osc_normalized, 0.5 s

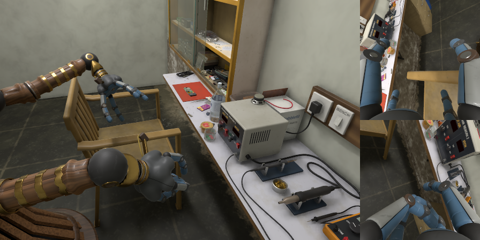R 636 -178 68, 65 33 -68, 52 -85 8, 0, tips 0 35 116, 25 0 179, 0 -6 140, -25 0 179. L 530 287 85, 49 -61 -62, -80 -60 -5, 195, tips 0 110 179, 110 0 179, 0 -110 179, -110 0 179. Camera 496 -652 609, 24 80 -55, 96 -29 0

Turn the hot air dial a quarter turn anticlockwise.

[0.438, 0.577, 0.111, 0.020, -0.304, 0.119, 1.00, 0.000, -0.002, -0.010, 0.000, 0.000, 0.000, 0.000, 0.000, 0.000, 0.000, 0.000, 0.000, -0.002, 0.004, 0.016, 0.000, 0.000, 0.000, -1.00, 0.000, 0.000, 0.000, 0.000, 0.000, 0.000, 0.000, 0.000, 0.000, 0.000, 0.000, 0.000]
